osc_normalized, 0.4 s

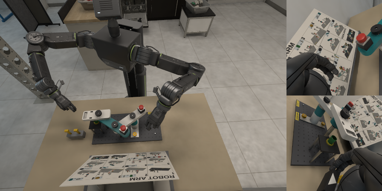R 490 -117 176, -1 0 -100, 19 98 0, 39, tips 12 12 104, 20 64 105, 6 64 105, -9 36 47, -18 35 43. L 402 419 286, 0 0 -100, -97 26 0, 43, tips 12 -11 104, 20 -67 106, 6 -68 105, -8 -34 56, -18 -34 49. Base. Camera 657 515 899, -51 -29 -81, -45 89 -3

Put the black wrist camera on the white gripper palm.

[0.078, 0.105, 0.136, 0.006, -0.006, -0.442, 0.40, 0.000, 0.000, 0.000, 0.000, 0.000, 0.000, 0.000, 0.000, 0.000, 0.000, 0.000, 0.000, 0.000, 0.000, 0.000, 0.000, 0.000, 0.000, 0.000, 0.000, 0.000, -0.08, 0.000, 0.000, 0.000, 0.000, 0.000, 0.000, 0.000, 0.000, 0.000, 0.000, 0.000, 0.000, 0.000, 0.000, 0.000, 0.000, 0.000, 0.000]
